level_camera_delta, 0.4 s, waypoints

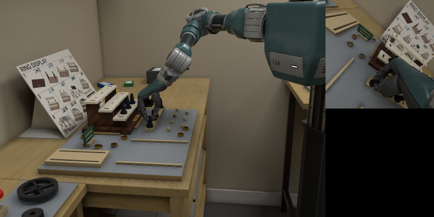R -61 406 1183, 0 100 0, -99 0 17, 6, tips 15 34 125, 24 55 127, 7 56 126, -10 40 66, -22 39 59. Base. Camera 478, -1 30 95, 100 4 0

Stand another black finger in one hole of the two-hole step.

R499492500500500500494t501511496i498496497m499496497r500500497l501500497 B500500500
